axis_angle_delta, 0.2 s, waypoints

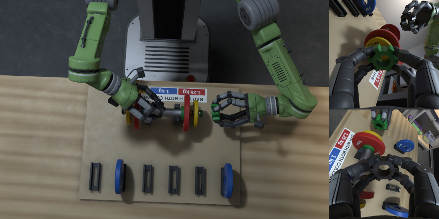R 501 -21 199, 25 73 -64, 79 23 57, 28, tips 18 -23 145, 18 21 145, -18 22 145, -18 -23 145. L 481 174 124, 9 -97 -22, -58 -23 78, 27, tips 18 21 146, 18 -22 146, -18 -25 146, -18 21 146. Base. Camera 768 19 1327, -23 -1 -97, -4 100 0

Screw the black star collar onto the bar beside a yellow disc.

right position: 1.2 -5.0 0.0; rotation: 0.70 -0.42 0.57 8.7; gripper: 1.4; thumb: 0.1 2.8 -1.3; index: 0.0 -3.9 -2.2; middle: 0.0 -4.1 -2.3; ring: 0.0 4.0 -2.3
left position: 0.0 -1.0 -1.0; rotation: -0.85 0.52 -0.09 5.5; gripper: 1.3; thumb: 0.0 -2.9 -1.4; index: -0.2 4.2 -2.4; middle: -0.2 4.2 -2.3; ring: -0.2 -4.0 -2.4
base: 0.0 0.0 0.0
